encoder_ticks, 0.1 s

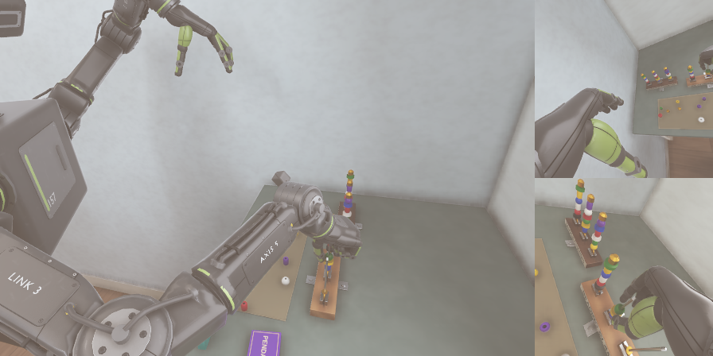R joints 68 37 -63 80 60 -61 33, 628 -167 87, -2 18 -98, 99 17 1, 11, tips 15 28 125, 15 65 125, 7 44 74, -10 40 66, -21 39 59. L joints 137 39 -89 101 -81 96 -118, 425 141 438, 0 0 -100, -100 0 0, 96, tips 15 12 123, 21 -106 124, 4 -106 125, -13 -107 122, -28 -104 102. Torso joints 372. Base. Camera 393 -632 544, 19 86 -47, 97 -24 -4
2819,2470,1328,2961,2731,1350,2421,11,15,28,125,15,65,125,7,44,74,-10,40,66,-21,39,59,3608,2496,1034,3200,1127,3136,710,96,15,12,123,21,-106,124,4,-106,125,-13,-107,122,-28,-104,102,372,0,0,2048

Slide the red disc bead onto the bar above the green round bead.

2836,2472,1335,2968,2741,1328,2421,11,15,28,125,15,65,125,7,44,74,-10,40,66,-21,39,59,3608,2496,1035,3200,1128,3137,711,96,15,12,123,21,-106,124,4,-106,125,-13,-107,122,-28,-104,102,372,0,0,2048
